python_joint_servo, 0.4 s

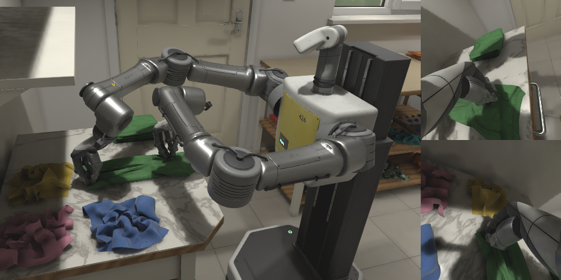R joints 102 27 -89 53 -101 83 -98, 764 -28 825, -9 6 -99, 82 -57 -11, 0, tips 18 46 132, 24 61 135, 7 61 134, -11 58 131. L joints 89 34 -63 99 -99 71 -151, 513 -99 838, -6 8 -100, -56 83 10, 0, tips 17 -43 136, 25 -56 136, 6 -55 135, -11 -51 132. Torso joints 476. Base. Camera 742 901 1457, -30 -82 -49, -95 31 5
right.servo_j([1.786, 0.480, -1.550, 0.933, -1.756, 1.442, -1.706])
right.gripper.move(0.000)
right.move_thumb(0.018, 0.046, 0.132)
right.move_index(0.024, 0.061, 0.135)
right.move_middle(0.007, 0.061, 0.134)
right.move_ring(-0.011, 0.058, 0.131)
left.servo_j([1.548, 0.598, -1.104, 1.735, -1.735, 1.241, -2.642])
left.gripper.move(0.000)
left.move_thumb(0.017, -0.043, 0.136)
left.move_index(0.025, -0.056, 0.136)
left.move_middle(0.006, -0.055, 0.135)
left.move_ring(-0.011, -0.051, 0.132)
torso.move(0.476)
base.move(0.000, 0.000, 0.000)

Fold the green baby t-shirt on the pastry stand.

right.servo_j([1.796, 0.479, -1.552, 0.939, -1.760, 1.447, -1.699])
right.move_thumb(0.018, 0.056, 0.128)
right.move_index(0.023, 0.054, 0.132)
right.move_middle(0.007, 0.059, 0.133)
left.servo_j([1.548, 0.622, -1.094, 1.745, -1.739, 1.236, -2.634])
left.move_thumb(0.020, -0.066, 0.127)
left.move_index(0.022, -0.043, 0.131)
left.move_middle(0.006, -0.050, 0.132)
